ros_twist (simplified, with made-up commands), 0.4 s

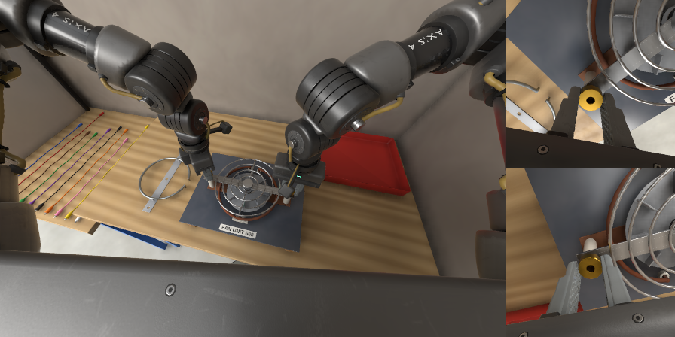R 352 -90 159, 0 0 -100, 23 97 0, 25. L 397 156 158, 0 0 -100, -90 -44 0, 25. Base. Head 3 55. Camera 122 4 583, 57 3 -82, 5 -100 0

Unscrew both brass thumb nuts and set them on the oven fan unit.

right_twist: {linear: {x: 0.000, y: 0.001, z: 0.010}, angular: {x: 0.00, y: 0.00, z: 1.15}}
right_gripper: {position: 0.021}
left_twist: {linear: {x: 0.000, y: 0.000, z: 0.010}, angular: {x: 0.00, y: 0.00, z: 1.16}}
left_gripper: {position: 0.021}
cmd_vel: {linear: {x: 0.000, y: 0.000}, angular: {z: 0.000}}
head: {pan: 0.00, tilt: 0.00}
